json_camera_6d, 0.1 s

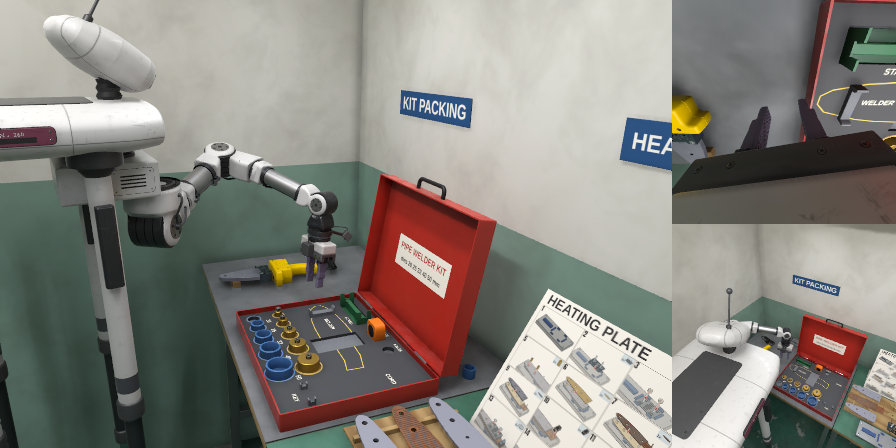R -61 159 1475, -11 96 24, 57 26 -78, 40. Base. Camera 676, 1 -95 -30
{"arm": {"position": [-0.061, 0.159, 1.475], "rotation": [0.811, -0.048, 0.583, 0.574, 0.261, -0.776], "gripper": 0.040}, "base": [0.000, 0.000, 0.000]}

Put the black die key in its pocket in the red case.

{"arm": {"position": [-0.040, 0.152, 1.501], "rotation": [0.707, -0.111, 0.698, 0.702, 0.229, -0.675], "gripper": 0.040}, "base": [0.000, 0.000, 0.000]}
